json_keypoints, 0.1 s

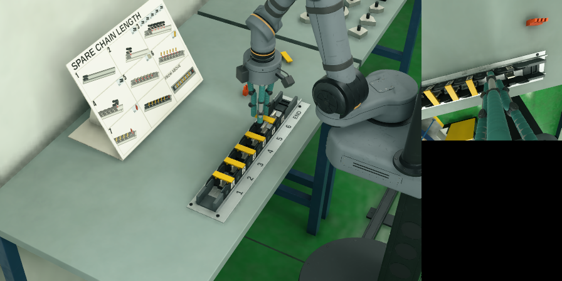R 384 69 64, 0 -1 -100, 49 -87 1, 21. Base. Camera -219 1397 1272, 37 -65 -67, -87 -49 0
{"arm": {"points": [384.7, 70.3, 183.7, 374.1, 86.7, 63.5, 394.2, 50.8, 63.9]}, "base": [0.0, 0.0, 0.000]}

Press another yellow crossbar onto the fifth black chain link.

{"arm": {"points": [385.4, 71.8, 182.0, 376.7, 85.6, 62.1, 392.5, 57.4, 62.0]}, "base": [0.0, -0.1, 0.000]}
